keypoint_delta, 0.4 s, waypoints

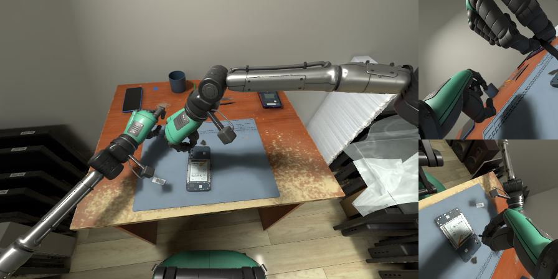R -62 413 288, 9 97 23, -93 17 -33, 0, tips 15 36 125, 21 47 122, 4 52 123, -9 33 67, -19 34 62. L -161 436 407, 24 63 74, -37 76 -53, 11, tips 17 -29 106, 18 -65 108, 7 -44 74, -10 -40 66, -21 -39 60. Base. Head 0 44. Camera 1259, 0 80 60, 100 0 0

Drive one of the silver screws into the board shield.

R497500502505501496504501499t500505499i500499499m500498500r500499501l501500500 L500500500498504498501497503t500501500i500500500m500500500r500500500l500500500 B500500500 E500500
